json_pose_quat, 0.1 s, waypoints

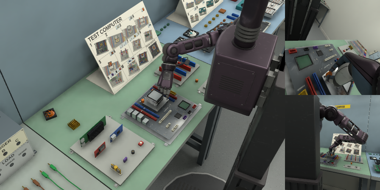R 315 -138 58, 0 0 -100, -22 98 0, 3, tips 13 28 104, 13 49 106, 5 38 53, -9 35 48, -18 35 43. Base. Camera -2 772 1043, 30 -63 -72, -90 -44 0
{"arm": {"position": [0.315, -0.138, 0.058], "rotation": [0.002, 0.110, -0.994, -0.001], "gripper": 0.003, "thumb": [0.013, 0.028, 0.104], "index": [0.013, 0.049, 0.106], "middle": [0.005, 0.038, 0.053], "ring": [-0.009, 0.035, 0.048], "little": [-0.018, 0.035, 0.043]}, "base": [0.000, 0.000, 0.000]}

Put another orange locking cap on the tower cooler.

{"arm": {"position": [0.315, -0.138, 0.052], "rotation": [0.001, 0.116, -0.993, 0.002], "gripper": 0.000, "thumb": [0.014, 0.039, 0.101], "index": [0.015, 0.037, 0.101], "middle": [0.005, 0.038, 0.052], "ring": [-0.009, 0.036, 0.047], "little": [-0.018, 0.034, 0.044]}}
